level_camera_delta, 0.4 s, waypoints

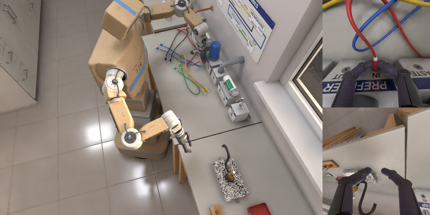R 90 1217 474, 41 88 -22, 12 19 97, 23, tips 0 -20 146, 0 20 147. L 238 1277 1194, 15 99 7, -27 -3 96, 7, tips 0 11 145, 0 -13 145. Base. Camera 1328, -5 85 52, 100 6 0

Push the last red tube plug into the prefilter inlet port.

R497497511501500500501i500500500 L499501500500499501493t500483491i500526485 B500500500
